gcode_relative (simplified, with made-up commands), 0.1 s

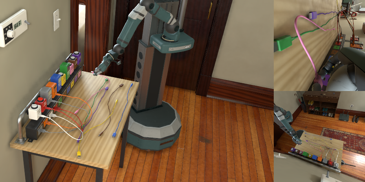R 132 -654 47, -45 -58 -67, 80 -60 -2, 5, tips 18 32 107, 18 60 108, 7 45 63. Base. Camera 1899 -1476 1216, -69 47 -55, 49 86 11

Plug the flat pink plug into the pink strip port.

G91 G1 X-1.3 Y-14.0 Z-4.5 A0.1 B0.0 C-0.3 S0.0
M100 (thumb) 0.5 1.5 -0.5
M100 (index) 0.5 -1.0 -0.5
